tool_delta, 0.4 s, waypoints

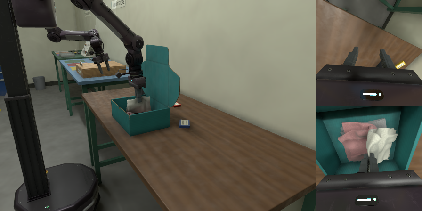R -100 332 1047, 7 100 4, -48 0 88, 4. L -397 283 1604, 21 97 11, 63 -22 74, 55. Base. Camera 446, 0 33 94, 100 0 0

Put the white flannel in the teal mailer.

R503471536500500500501 L500500500500500500500 B500500500
